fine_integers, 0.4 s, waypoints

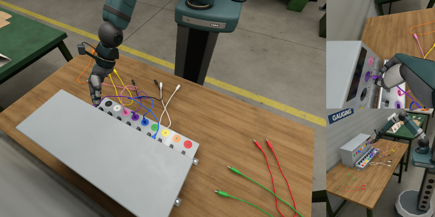R 704 -212 987, 78 31 -54, -16 -74 -65, 2, tips 16 35 124, 16 58 125, 7 45 64. Camera 929 135 1447, -51 -20 -83, -35 94 -1
70357,-21197,98725,-22724,5936,-10343,152,1622,3497,12439,1612,5819,12485,662,4478,6404

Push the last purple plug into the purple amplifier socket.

71151,-21324,98683,-22848,5717,-10329,23,1645,3989,12302,1691,5289,12311,662,4479,6502
